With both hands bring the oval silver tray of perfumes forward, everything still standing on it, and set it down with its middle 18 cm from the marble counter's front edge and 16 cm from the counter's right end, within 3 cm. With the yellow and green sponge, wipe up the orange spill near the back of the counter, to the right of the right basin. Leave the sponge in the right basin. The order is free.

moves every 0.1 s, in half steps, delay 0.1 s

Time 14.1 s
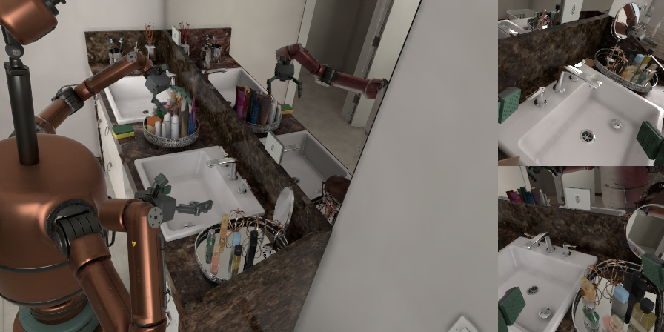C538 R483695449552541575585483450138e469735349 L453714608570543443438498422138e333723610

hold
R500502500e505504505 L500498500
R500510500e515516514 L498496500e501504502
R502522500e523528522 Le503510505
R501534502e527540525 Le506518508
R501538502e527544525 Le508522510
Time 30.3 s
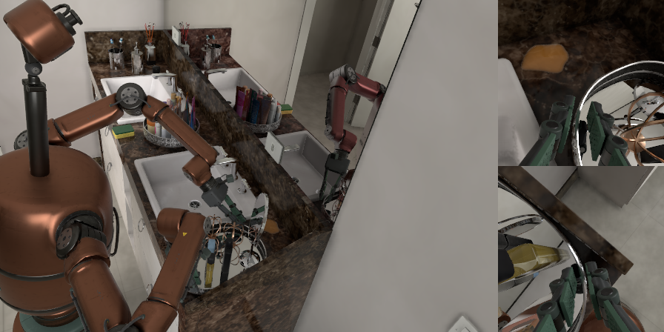C538 R492760423527596495482500402016e463713343 L527761498568571482474500403023e417678556

R506420485498500491500e503490503 L476426533499504498500
R516428467495500480500e484494488 L467426550499504498517
R524440450493500469500e464504477 L461432560499506496500
R528452443492500465500e452512468 L459438558499506496506
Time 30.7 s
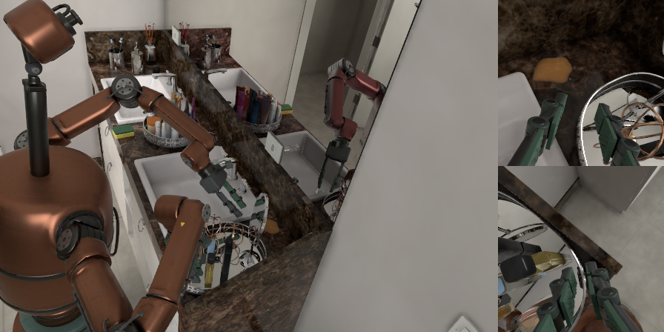C538 R494748421531595495482500402016e463712343 L524750503569570481473500404044e411675562

R527464447493500468500e450514469 L465452551499506498500
R522474458494500474500 L474464539
R513484472496502483500 L484478525
R505492487
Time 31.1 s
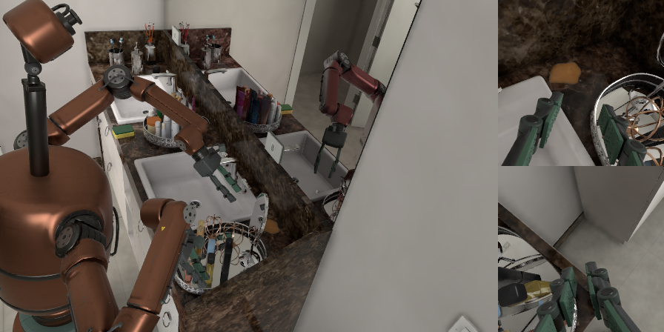C538 R499740411550586491482500402016e454715337 L517740512569569478470500405050e401673574

hold
hold
L498498500500500498500
hold
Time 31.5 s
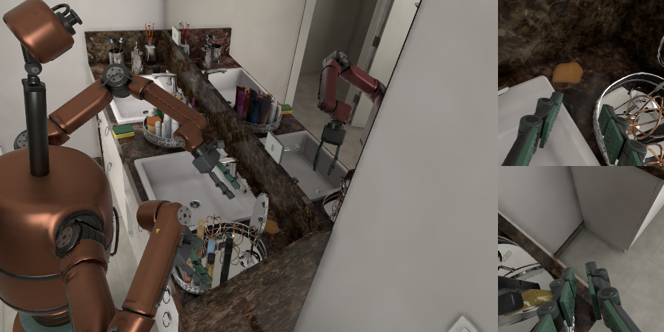C538 R499740410552585490482500402016e454716337 L517740513569569478470500405050e401673575

hold
L498498501500500500504
L479500511498502500500
L455502524498504500510
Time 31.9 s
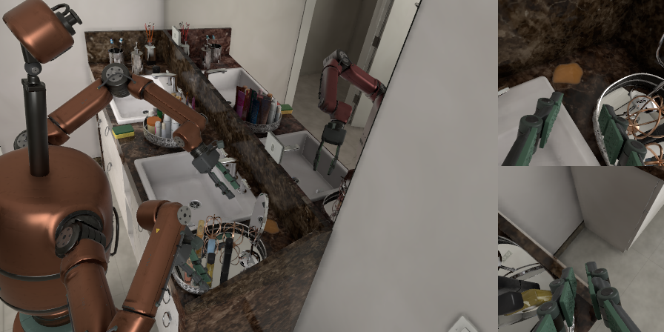C538 R499740410552585490482500402016e454716337 L516739513570568478470500405054e400672575

L426504542499504498500
L404504555499506498511
L391504560499506498500
L386506563499506498510e388500572
